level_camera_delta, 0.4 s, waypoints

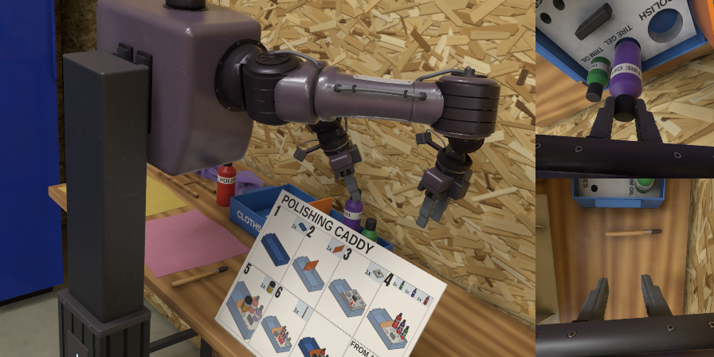R 388 624 1326, -14 98 15, 74 0 67, 40. L 267 680 1551, 46 89 -2, 5 0 100, 24. Base. Camera 846, 3 39 92, 100 -8 0

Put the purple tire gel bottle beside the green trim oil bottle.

R500500500 L500505500500500500476
